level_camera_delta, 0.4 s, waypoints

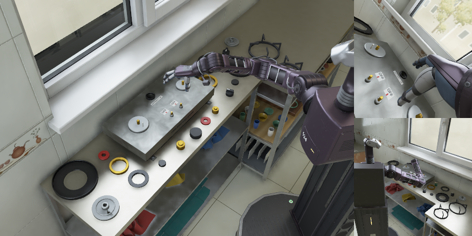R -2 1067 1154, -34 94 6, -93 -34 15, 81, tips 13 -11 103, 20 89 104, 5 90 105, -8 34 58, -18 33 53. Base. Camera 1232, 0 74 67, 100 0 0

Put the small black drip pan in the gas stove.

R500500500t500500500i500500500m500500500r500500497l500500497 B513509455
